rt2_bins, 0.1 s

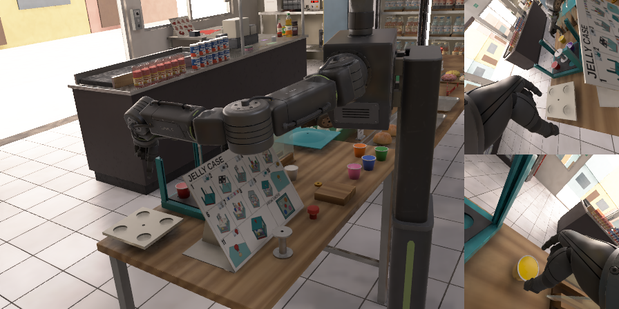R 564 -242 92, 1 0 -100, 92 -39 1, 45, tips 13 0 104, 13 79 105, 5 36 62, -9 34 55, -18 33 50. L 555 336 295, 15 7 -99, -43 90 0, 43, tips 13 -1 105, 13 -77 106, 5 -37 62, -9 -34 56, -18 -32 50. Base. Camera -82 1285 763, 36 -86 -37, -93 -36 -8

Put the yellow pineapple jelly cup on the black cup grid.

0 128 128 128 128 128 128 113 128 128 128 128 128 128 128 128 128 128 128 128 128 128 128 128 128 128 128 128 128 118 128 128 128 128 128 128 128 128 128 128 128 128 128 128 128 128 128 128
